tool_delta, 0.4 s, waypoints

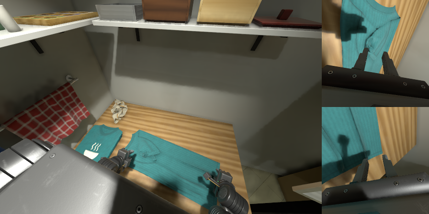R 312 694 141, 23 79 56, 31 -61 73, 36. L -188 681 244, 23 79 56, 31 -61 73, 36. Base. Head 23 46. Camera 826, 0 72 69, 100 0 0

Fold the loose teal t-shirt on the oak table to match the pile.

R501498495499500500500 L501496495499500500500 B432497558 E500500
